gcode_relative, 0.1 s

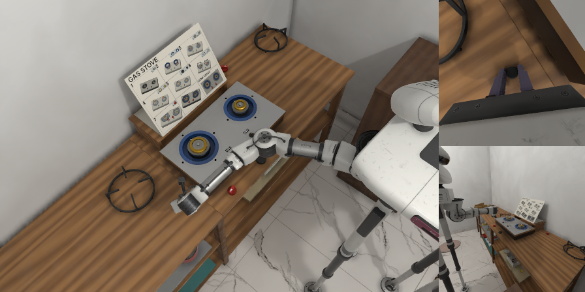R 714 482 822, 49 -14 -86, -27 -96 1, 25. Base. Camera 89 754 2263, 42 -33 -85, -69 -72 -6

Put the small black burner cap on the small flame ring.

G91 G1 X0.0 Y0.0 Z4.0 A0.0 B0.0 C0.0 S0.0
